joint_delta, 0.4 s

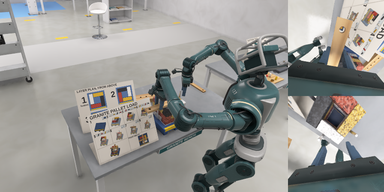R joints 122 13 -109 93 -59 79 47, 427 -6 285, 0 0 -100, 40 -92 0, 62. L joints 102 48 -84 92 -82 105 109, 485 255 300, 0 1 -100, 90 -44 0, 35. Torso joints 408. Base. Camera 91 1178 1034, 39 -73 -56, -86 -50 5

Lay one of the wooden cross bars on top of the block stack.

R484658500595439529255500 L497446501482501494536465 B500500500
